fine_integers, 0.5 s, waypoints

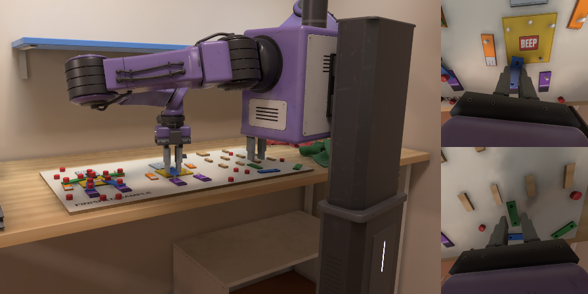R 312 -101 46, 0 1 -100, -22 -98 -1, 30. L 374 186 41, 1 0 -100, -42 -91 0, 21. Base. Camera -518 834 321, 72 -67 -19, -68 -73 1
31176,-10062,4587,-31160,3453,-14,2979,37449,18614,4080,-30667,6666,-115,2080,0,0,0

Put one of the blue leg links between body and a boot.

31158,-10057,4585,-31160,3454,-13,2979,37466,18554,2564,-30735,6602,-1,0,21,0,8
